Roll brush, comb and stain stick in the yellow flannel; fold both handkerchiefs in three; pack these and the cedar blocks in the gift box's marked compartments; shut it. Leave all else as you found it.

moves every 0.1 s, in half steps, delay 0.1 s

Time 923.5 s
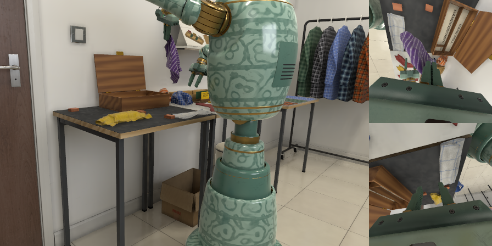C512 R511534660465587465574503433039e603483687 L475473632493592538428469562002e449428546

L506500501502500499500
hold
hold
hold
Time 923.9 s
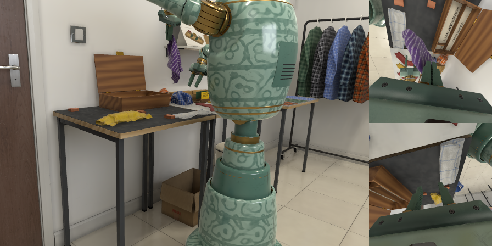C512 R511534660465587465574503433039e603483687 L477473633494592538426470561002e450428547

hold
hold
hold
hold
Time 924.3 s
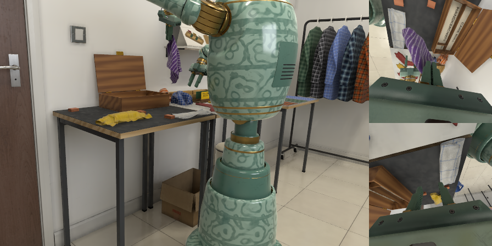C512 R511534660465587465574503433039e603483687 L477473633494592538427470561002e450428547

hold
hold
hold
hold
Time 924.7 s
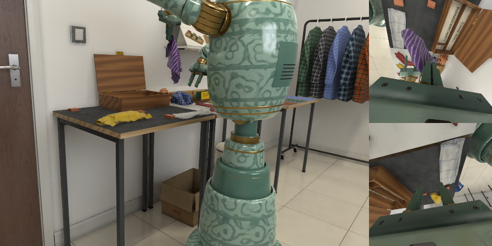C512 R511534660465587465574503433039e603483687 L477473633494592538427470561002e450428547

hold
hold
hold
hold
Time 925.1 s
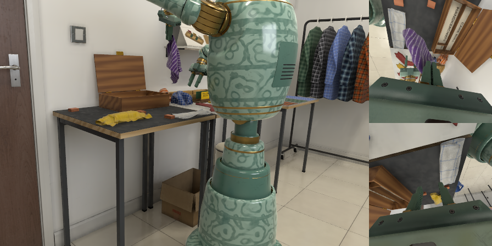C512 R511534660465587465574503433039e603483687 L477473633494592538427470561002e450428547

hold
hold
hold
hold
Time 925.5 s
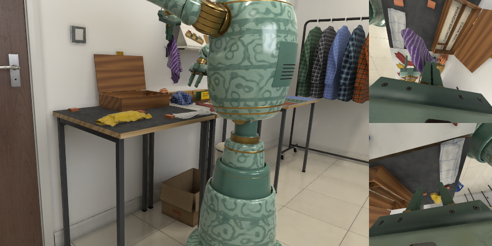C512 R511534660465587465574503433039e603483687 L477473633494592538427470561002e450428547

hold
hold
hold
hold
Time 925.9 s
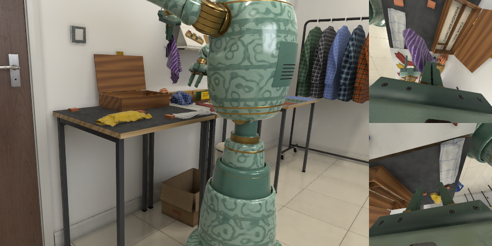C512 R511534660465587465574503433039e603483687 L477473633494592538427470561002e450428547

hold
hold
hold
hold
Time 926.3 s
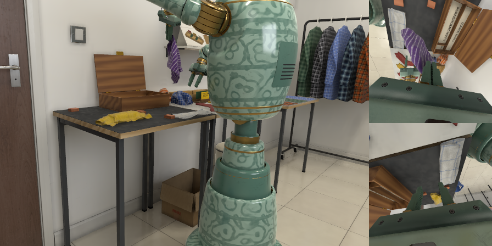C512 R511534660465587465574503433039e603483687 L477473633494592538427470561002e450428547

hold
hold
hold
R498496497496500505500
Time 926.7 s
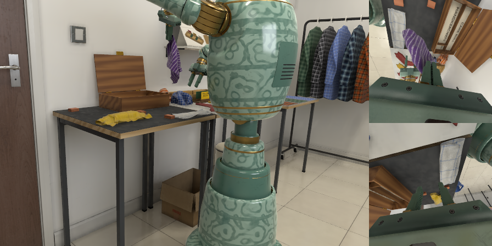C512 R511534660465587465574503433039e603483687 L477473633494592538427470561002e450428547

R494492494489500509500
R489490493482500513500
R486486492480498517500
R486484490478498518500
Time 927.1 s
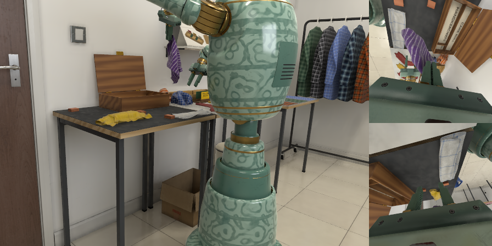C512 R510532659460581458574502433039e604485687 L477473633494592538427470561002e450428547

R486484490478500518500
R486484492477500519500
R486484492477500519500
R486484492479500520500
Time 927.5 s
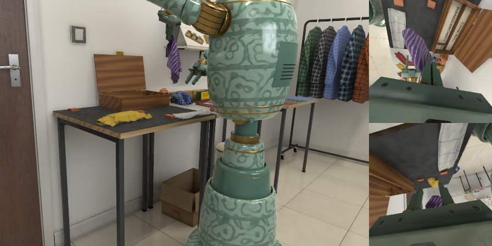C512 R506529657450567445574501433039e607489685 L477473633494592538427470561002e450428547

R486482492479500520500
R486482492477500519500
R487482491478500518500
R490484492480500517500
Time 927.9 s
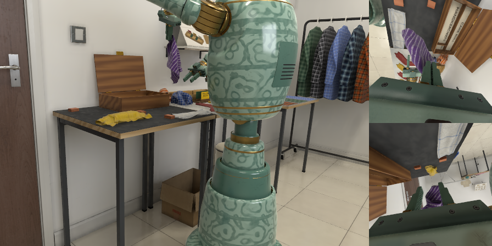C512 R503526655441548435574501433039e607494682 L477473633494592538427470561002e450428547

R491488494482498513500
R492490495488498510500
R495492496493500507500
hold
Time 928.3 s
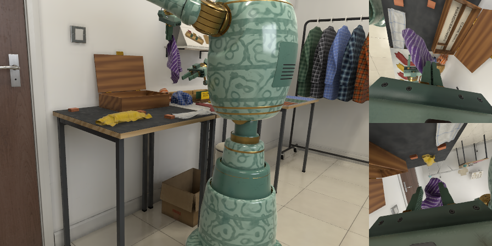C512 R501523654437533429575500434039e607499680 L477473633494592538427470561002e450428547

R500498500498500501500
hold
hold
hold
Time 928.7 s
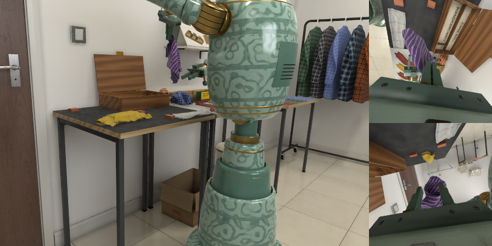C512 R501522654437531429575500434039e607499679 L477473633494592538427470561002e450428547

hold
L500498500498504501500
R500500500 L501496502498512501500
R499500503 L502494503498518501500
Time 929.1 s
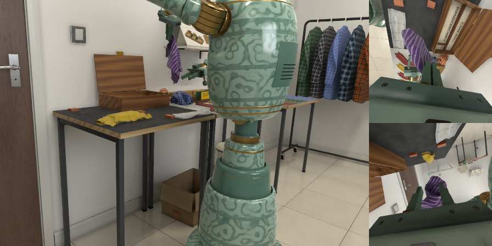C512 R501522654437531429575500434039e607499679 L477473633494592538427470562002e450428547

R498498504 L499494503497524502500
R498498504 L500494504495526503500
L500494504495526503500
R499500503 L500496504497526502500
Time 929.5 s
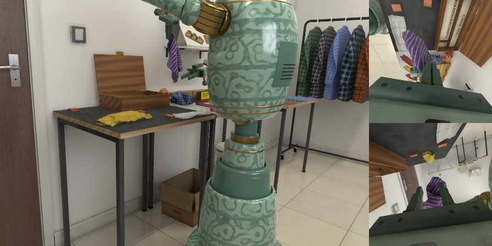C512 R500522655437531429575500434039e606499679 L477471634499593536440471574002e450430549

R498500504500498500500 L502494503497526502500
R498498504 L499494503497526502500e503502508
R499498503 L500496504497526502500
R499500503 L502494503497526502500
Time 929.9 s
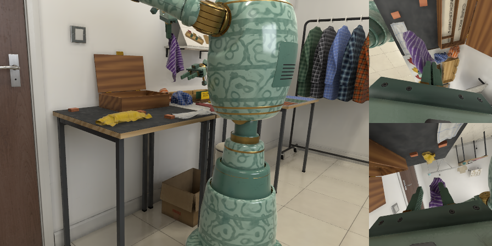C512 R500522656438531428575500434039e605499680 L477470635504594533457472586002e450432551

R499500503 L501494502495526503500
R499498503 L499496503495526503500
R498498504 L501496502497526502500
R498500504500498500500 L501496502498526504500
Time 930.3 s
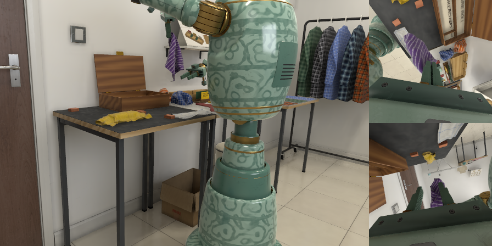C512 R500522656438531428575500434039e604499680 L477470636509596528475475594002e451433554

R499500503 L499496503498524504500
R499498503 L499496503499524506500
R498498504 L501496502500526504500
R498500504 L501496502500526504500
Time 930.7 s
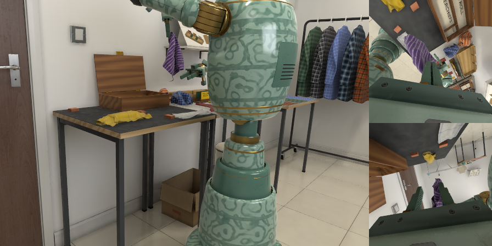C512 R499523657438531428576500435039e603499680 L477469637511596524495476597002e451434556

R499500503 L501498502500526507500
R499498503 L501498502500526507500
R499498503500498500500 L501496502500526504500
R498500504 L501496502500526504500
